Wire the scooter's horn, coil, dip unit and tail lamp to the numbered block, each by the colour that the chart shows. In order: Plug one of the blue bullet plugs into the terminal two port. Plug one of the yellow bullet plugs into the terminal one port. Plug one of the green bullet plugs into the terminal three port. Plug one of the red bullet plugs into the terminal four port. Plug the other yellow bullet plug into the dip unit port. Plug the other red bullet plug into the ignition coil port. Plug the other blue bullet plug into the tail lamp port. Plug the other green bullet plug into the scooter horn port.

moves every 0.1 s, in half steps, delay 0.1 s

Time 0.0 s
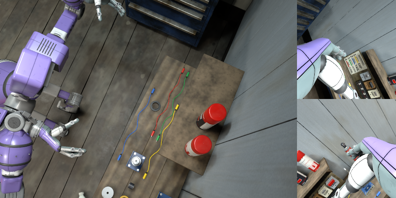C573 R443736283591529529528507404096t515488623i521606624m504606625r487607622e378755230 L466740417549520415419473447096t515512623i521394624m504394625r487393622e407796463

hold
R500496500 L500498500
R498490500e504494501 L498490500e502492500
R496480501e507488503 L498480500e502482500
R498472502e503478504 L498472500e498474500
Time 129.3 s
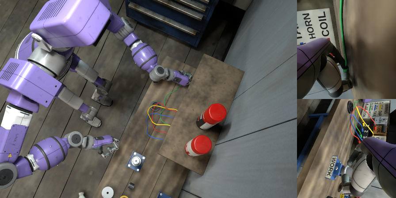C573 R467808272544567440576508565013t518527607i517567608m506544574r490540566e379728250 L567831385560551561428501569000t517465606i518442608m506456565r490459557e474784427

L495464494501502502500
L492448484503508501500t504480486i505520485m500499499r500499499
L489450476504516500500t503484490i504517489m500499498r500499499
L487460466506526499500t503488493i503513492r500499498
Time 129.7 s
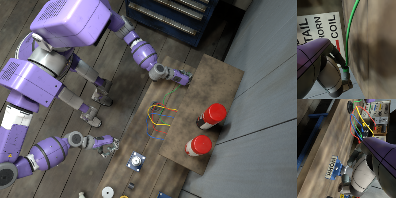C573 R467807272544567440576508565013t518527607i517567608m506544574r490540566e379728250 L565822381563551558433499574001t517465607i518442609m506455562r490457556e475783430

L486470465507532501500t502489493i503512493
L485472463508534503500t501490494i502511494r500499500e519478531
L485472463507534501500t501489493i501512492m500500501r500500501e522476529
L484472461507534501500t502487492i498513491
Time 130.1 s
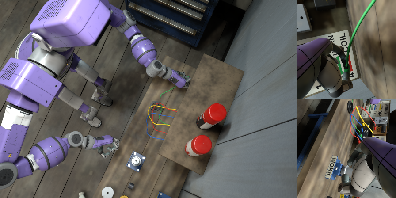C573 R467807272544567440576508565013t518527607i517567608m506544574r490540566e379728250 L562815373576548544453494588002t516465606i519443608m506455562r490456555e478779437

L484472461507534501500i502513492
L488472464506534504500t503486492
L488474464506536504500t503484491i503515490
L487474462507536501500t503482489i503517488
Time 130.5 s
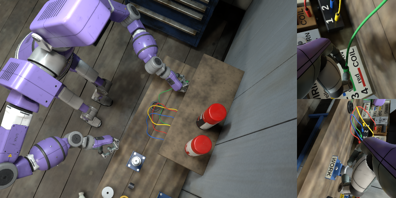C573 R467808272544567440576508565013t518527607i517567608m506544574r490540566e379728250 L560809363584548525478488597002t517465606i518443608m506455562r490457556e483774442

L487472462507534501500t503479487i504519487
L488472464506534504500t504477485i505521485
L487470462506536504500t503480486i504519486
L488472464507534501500t504478485i505521484
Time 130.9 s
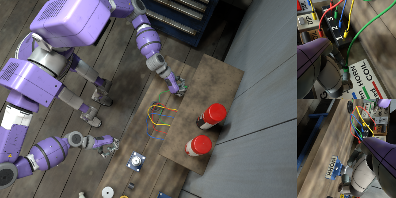C573 R467807272544567440576508565013t518527607i517567608m506544574r490540566e379728250 L557803354588548505504482598002t517465606i519443608m506455562r490457556e491766444

L488472464507534501500
L487472462508536503500
L490472463508534503500
L491474467505532502500
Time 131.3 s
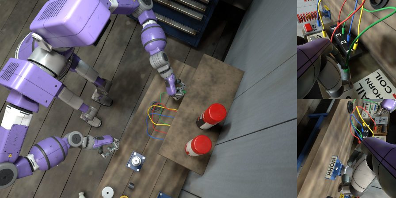C573 R467807272544567440576508565013t518527607i517567608m506544574r490540566e379728250 L554797345586549485529477593002t518465607i518443608m506455562r490457556e499757444

L492476468505530502500
L494482477503522503500
L495486485503514503500
L497494493503508501500t503479486i505519486
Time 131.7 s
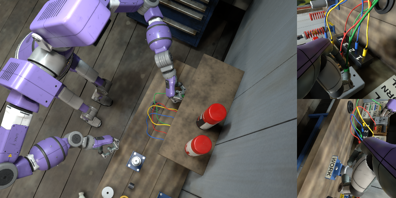C573 R467808272544567440576508565013t518527607i517567608m506544574r490540566e379728250 L552793339582550472545474586002t518465607i518443608m506455562r490457556e505750443

Lt502483489i504516489m500500499r500500499
Lt501487492i502512492r500499499
Lt501490494i502510494
hold
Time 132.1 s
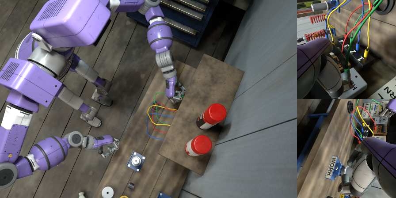C573 R467808272544567440576508565013t518527607i517567608m506544574r490540566e379728250 L552792339581551471546474585001t517465606i524444608m506455561r490456555e505749442

Lm500500501r500501501
hold
hold
L505518497
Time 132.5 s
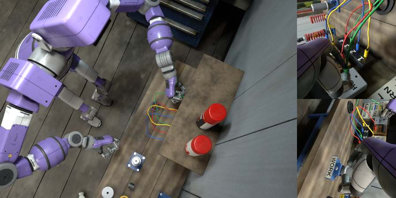C573 R467808272544567440576508565013t518527607i517567608m506544574r490540566e379728250 L552792339581551471546474585002t517466606i518443608m506455562r490457556e505749442

L510536493501500502500
L512534492
L512522492
L509512496
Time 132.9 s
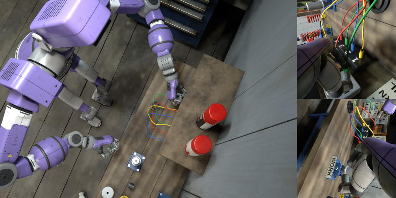C573 R467808272544567440576508565013t518527607i517567608m506544574r490540566e379728250 L554799338581551472546474585002t517466606i518443608m506455562r490457556e505752440

L507504497
L515500493
L522498490
L516498492
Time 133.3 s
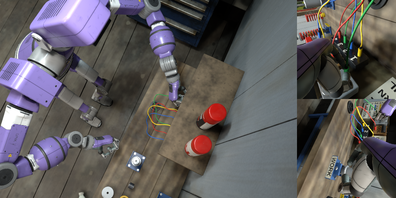C573 R467808272544567440576508565013t518527607i517567608m506544574r490540566e379728250 L557799336581551472546474585001t518465606i518444608m506455562r490457556e507751437

L507500497t502488494i502511494
Lt501486493i502513493
Lt501484491i503515491
Lt502481489i504518488
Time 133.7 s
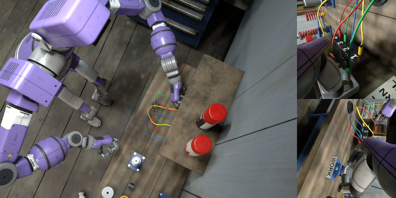C573 R467807272544567440576508565013t518527607i517567608m506544574r490540566e379728250 L558799336581551472546474585001t518465606i521443609m506455562r490457556e507751437

L505498497t502479487i502521484
L507496497t503478486i504522483
L511496495
L511498495i505522483
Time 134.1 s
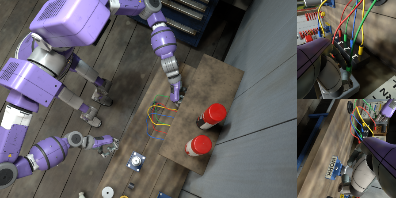C573 R467807272544567440576508565013t518527607i517567608m506544574r490540566e379728250 L559799335581551472546474585000t518459603i520450605m506455562r490457556e507751436

L505500496t503482489i504517488
L504498498496500502500
L503498501489500505500t503482488
Lt503480487i504519486
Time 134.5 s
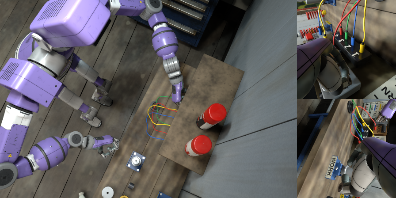C573 R467808272544567440576508565013t518527607i517567608m506544574r490540566e379728250 L560799335580552470547478586000t518458604i519450606m506455562r490457556e508750436

hold
Lt503482487i504518486m500500499r500499499
L495502509498500501500t503485488i504515487m500501500r500499500
L487508528495500503500t501496495i502503495m500502503r500501503
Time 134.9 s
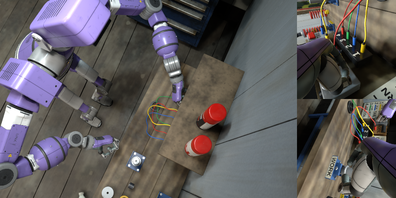C573 R467808272544567440576508565013t518527607i517567608m506544574r490540566e379728250 L560799336580552469547480586000t518458605i519450607m507455562r490456555e507750437

L486520542491500504500t500510501i499488500m500503507r500503507
L495536542487502506500t499517502i498481501m500501507r500503510
L506550537487502506500t499515503m500500506r500502507
L513560529487500506500t499509501i498492501m500499506
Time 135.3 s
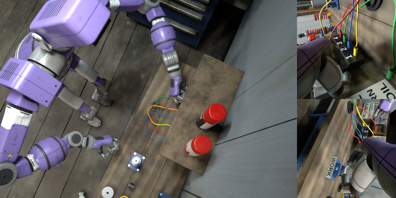C573 R467807272544567440576508565013t518527607i517567608m506544574r490540566e379728250 L558806344577552464548489587012t518472606i519433607m507457570r490460565e505748444

L523562522487500506500r500500501e536458468
L539552513489500505500t500501500e541460446
L542538500491500504500t500499500i499501500e533478438
L539524489495500503500
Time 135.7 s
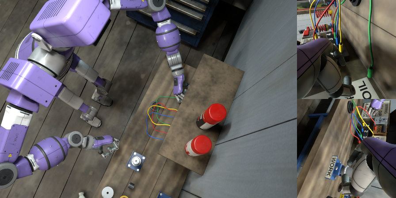C573 R467808272544567440576509565013t518527607i517567608m506544574r490540566e379728250 L565818347576552459548498588016t517475606i518432608m507457574r490460566e513741434

L529508487496500502500
L514500491i500501500
hold
Lt500499500i500501500
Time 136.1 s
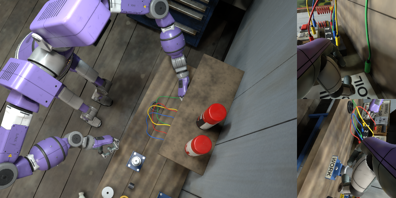C573 R467808272544567440576508565013t518527607i517567608m506544574r490540566e379728250 L569818345575551458548500588014t517473606i517433608m507457574r490460566e514741428

hold
L500510500
L498532501
L498546501
L498544501
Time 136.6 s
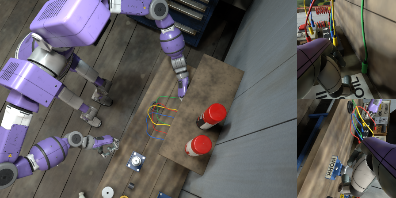C573 R467808272544567440576508565013t518527607i517567608m506544574r490540566e379728250 L569823345575552459548500588013t517473606i517433608m507457574r490460566e513745426

L499538503
L500532500500498500500
L500524500
L500512500
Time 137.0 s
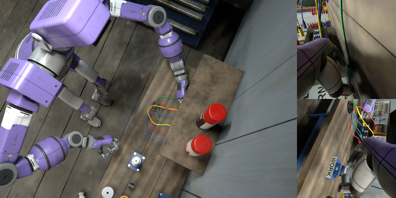C573 R467808272544567440576508565013t518527607i517567608m506544574r490540566e379728250 L569831345575552459548500588013t517473606i517433608m507457574r490460566e512750421

L500504500
hold
Lt501497501i500504500
Lt501496501i501505500
hold
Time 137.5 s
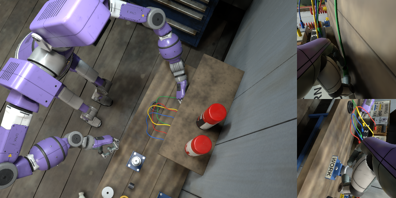C573 R467808272544567440576508565013t518527607i517567608m506544574r490540566e379728250 L569831345575551459548500588010t516471607i517435608m507457574r490460566e512750421

Lt501497500i500505500
Li500505500
Lt501498500i501505500
Lt501497500i501506500
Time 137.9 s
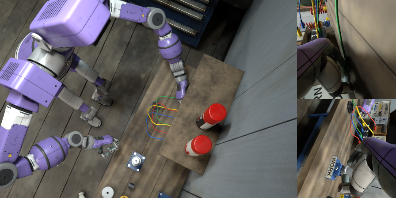C573 R467808272544567440576508565013t518527607i517567608m506544574r490540566e379728250 L569831345575551459548500588005t517468607i518439608m507457574r490460566e512750421

Lt501497500i501506500
Lt501497500i501506500
Lt501499499i501503498
Lt501490494i502511493m500500498r500500498
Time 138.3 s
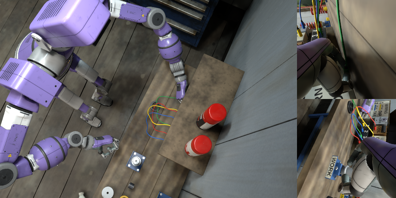C573 R467808272544567440576508565013t518527607i517567608m506544574r490540566e379728250 L569831345575551459548501588002t517467607i518442609m507457574r490460566e512750421

Lt503481488i504518486m500500497r500500497
Lt504478486i505520485m500500497
Lm500500497r500500497
Lt503477485i505522485m500500497r500500497
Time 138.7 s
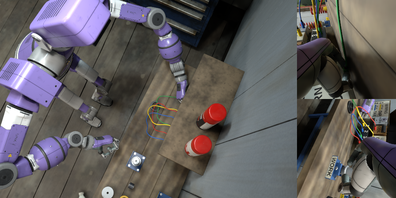C573 R467808272544567440576508565013t518527607i517567608m506544574r490540566e379728250 L569831345575551459548500588001t517466606i518443608m507456571r490460562e512750421

Lm500500497
Lm500500497r500500497
hold
Li505522484m500500497r500499497
